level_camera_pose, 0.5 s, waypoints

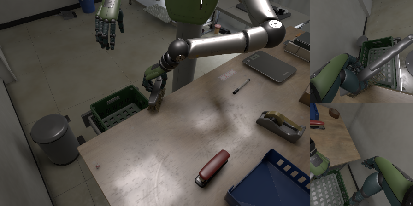R -142 397 680, 0 100 0, -25 0 -97, 96, tips 15 -12 123, 21 106 124, 4 106 125, -13 107 122, -28 104 102. L 6 610 648, 11 99 -3, 95 -11 -29, 30, tips 15 -24 124, 21 -69 125, 4 -68 125, -13 -67 122, -28 -65 109. Camera 1551, 0 74 67, 100 0 0
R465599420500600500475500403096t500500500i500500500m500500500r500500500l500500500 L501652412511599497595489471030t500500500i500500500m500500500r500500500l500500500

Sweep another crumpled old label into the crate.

L491647415508600497595492470015t501461484i499522493m501512496r501507498
